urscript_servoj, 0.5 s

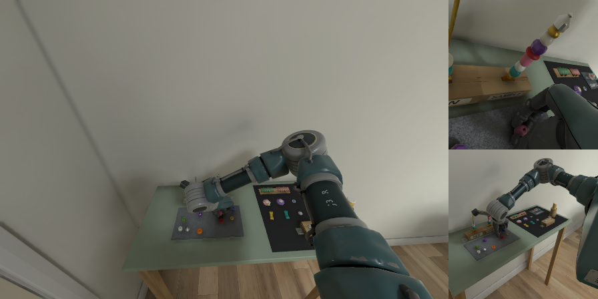R joints 99 34 -122 110 64 -93 143, 506 -168 20, -1 -1 -100, 44 -90 1, 7, tips 15 35 124, 24 55 126, 6 58 125, -10 40 59, -21 39 54. Torso joints 628. Base. Camera 137 -37 572, 79 -32 -53, -38 -93 0
servoj([1.7261, 0.6010, -2.1215, 1.9202, 1.1209, -1.6151, 2.5008])
rq_move(236)
set_thumb([0.015, 0.035, 0.124])
set_index([0.024, 0.055, 0.126])
set_middle([0.006, 0.058, 0.125])
set_ring([-0.010, 0.040, 0.059])
set_little([-0.021, 0.039, 0.054])
set_torso([0.628])
set_base([0.000, 0.000, 0.0000])

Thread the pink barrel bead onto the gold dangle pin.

servoj([1.8182, 0.6117, -2.0779, 1.9368, 1.2065, -1.6663, 2.4452])
rq_move(255)
set_thumb([0.015, 0.041, 0.123])
set_index([0.023, 0.052, 0.124])
set_middle([0.006, 0.056, 0.124])
set_ring([-0.010, 0.041, 0.058])
set_little([-0.021, 0.040, 0.053])
